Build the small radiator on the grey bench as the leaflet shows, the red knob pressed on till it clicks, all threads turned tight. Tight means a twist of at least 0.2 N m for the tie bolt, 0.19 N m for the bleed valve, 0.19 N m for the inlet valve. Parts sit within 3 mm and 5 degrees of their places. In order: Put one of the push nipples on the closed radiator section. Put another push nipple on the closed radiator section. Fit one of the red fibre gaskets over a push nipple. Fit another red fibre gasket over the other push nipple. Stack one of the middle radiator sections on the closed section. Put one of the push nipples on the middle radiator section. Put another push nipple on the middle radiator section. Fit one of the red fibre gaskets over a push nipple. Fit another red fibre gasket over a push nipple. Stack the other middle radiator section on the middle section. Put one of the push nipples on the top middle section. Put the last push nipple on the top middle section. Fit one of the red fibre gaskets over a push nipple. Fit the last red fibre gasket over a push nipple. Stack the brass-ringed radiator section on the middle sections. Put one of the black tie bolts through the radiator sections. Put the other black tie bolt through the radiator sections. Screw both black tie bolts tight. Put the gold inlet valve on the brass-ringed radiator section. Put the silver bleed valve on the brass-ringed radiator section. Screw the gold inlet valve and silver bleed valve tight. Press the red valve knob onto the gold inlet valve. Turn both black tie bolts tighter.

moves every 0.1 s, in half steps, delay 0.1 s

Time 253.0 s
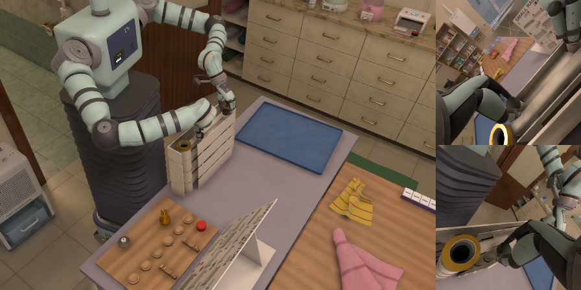C544 R492721487499600499514501599012t513522604i514556605m506536557e423683441 L516721522500600501429499570012t513478604i513444605m505463561e502677613

R500498500501610498500 L499498502497608501500m500500497
R497498501501610498500i500491498m500500498e462492482 L501496503499608502500
R497498503501608498500 L499496502499608502500m500500497
R499498504501606498500 L500496500497608501500
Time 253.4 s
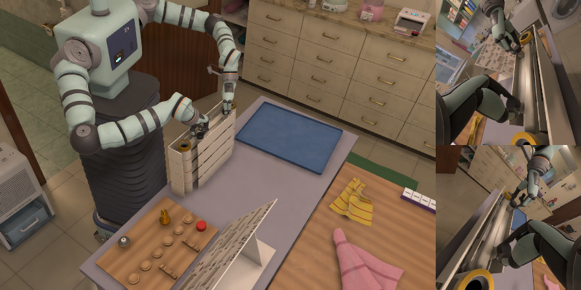C544 R492721487499600499583501556012t513522604i514556605m506536555e411681435 L516721522501600501505499600012t513477604i513443606m506463557e501678616

R499498502501608498500m500501499 L498498499498610499500
R499498502500610500500 L497498501500608500500m500500498
R497498501500610500500 L497496501500608500500
R497498501498602499500t501507498i501493498 L497496501500602500500t501492498i501509498
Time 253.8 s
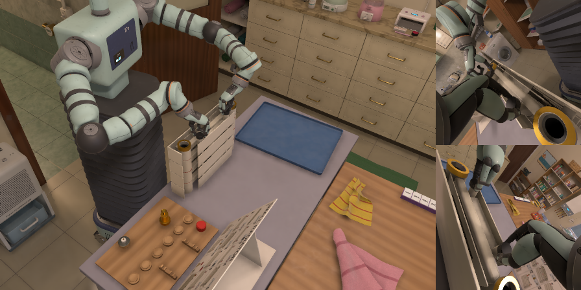C544 R492721487499600501597501477012t513522604i512556605m506537554e418682438 L516721522500600500577500564012t513477605i513443606m506463555e499677597

R497496501496564499500t500502500i500497500 L496496501501566498500t500497499i500503499m500500501
R497496503497526501500t500499500i500501500 L495496502501526496500t500501500i500499500
R496496505499506502500t500499500i500502500e506506506 L494496504503504499500t500501500i500499500
R496498505499488502500t500498500i500502500 L496496505502486501500t500502500i500498500e500512506
